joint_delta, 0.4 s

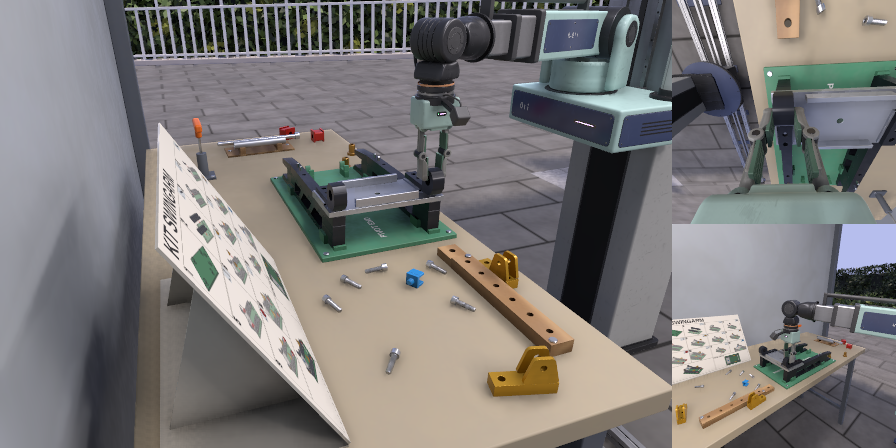R joints -22 93 48 48 1 -93 -67, 565 208 929, -1 1 -100, 100 -1 -1, 24. Torso joints 642. Base. Camera 1010 989 1237, -28 -86 -43, -95 32 -3

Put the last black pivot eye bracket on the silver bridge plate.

R514494497497534522486476 B500500500
